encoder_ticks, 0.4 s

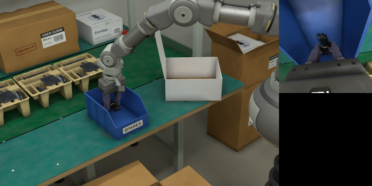R joints 4 76 -9 58 5 40 36, 680 -109 71, 10 -10 -99, 70 71 0, 38. Torso joints 203. Camera 326 1181 916, 16 -84 -52, -99 -16 -5
2092,2909,1951,2704,2102,2507,2456,38,203

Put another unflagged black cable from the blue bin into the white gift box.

2080,2730,1938,2889,2104,2509,2461,28,203
